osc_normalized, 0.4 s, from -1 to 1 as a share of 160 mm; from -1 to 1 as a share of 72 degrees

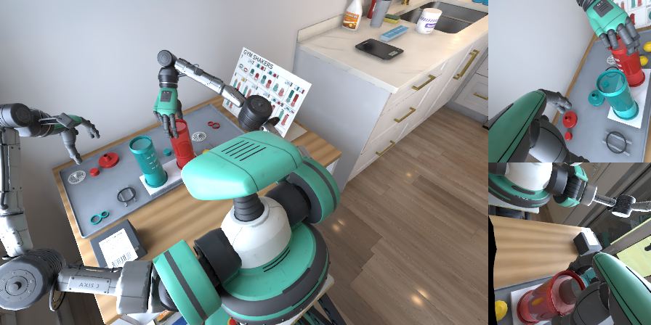R 568 -21 209, 0 -1 -100, -71 70 -1, 67, tips 15 4 124, 24 86 126, 6 87 126, -10 41 66, -22 39 60. L 574 254 281, 0 -1 -100, -77 64 -1, 86, tips 16 4 124, 23 -97 125, 6 -97 125, -10 -40 66, -21 -39 59. Base. Camera -116 193 786, 53 -39 -75, -61 -79 -2

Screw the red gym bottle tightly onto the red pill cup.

[-0.001, 0.001, -0.063, 0.000, 0.000, 0.000, -0.04, 0.012, 0.184, -0.031, -0.002, -0.107, -0.007, 0.000, -0.107, -0.019, 0.001, -0.001, -0.030, 0.007, 0.001, -0.029, 0.000, 0.000, 0.000, 0.000, 0.000, 0.000, -0.79, 0.000, 0.000, 0.000, 0.000, 0.000, 0.000, 0.000, 0.000, 0.000, 0.000, 0.000, 0.000, 0.000, 0.000, 0.000, 0.000, 0.000, 0.000]
